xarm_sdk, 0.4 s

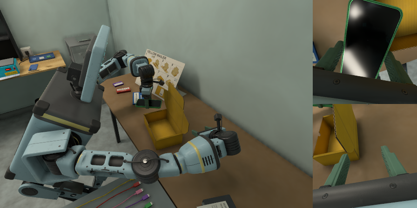R 684 -165 164, -14 86 -49, 99 17 1, 60. L 480 161 131, 1 0 -100, -32 -95 0, 76. Base. Camera 386 -755 783, 12 80 -59, 98 -17 -3
right.set_servo_cartesian([684.2, -164.9, 164.4, 179.4, -60.5, 100.1])
right.set_gripper_position(460)
left.set_servo_cartesian([479.9, 160.8, 130.6, -179.9, -0.4, -18.6])
left.set_gripper_position(586)
base.move(0.0, 0.0, 0.0)

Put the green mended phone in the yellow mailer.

right.set_servo_cartesian([684.0, -164.9, 163.9, 179.4, -60.5, 100.1])
left.set_servo_cartesian([500.5, 86.8, 129.4, -179.8, -0.3, -46.3])
left.set_gripper_position(510)
base.move(-0.2, -0.1, 0.0)
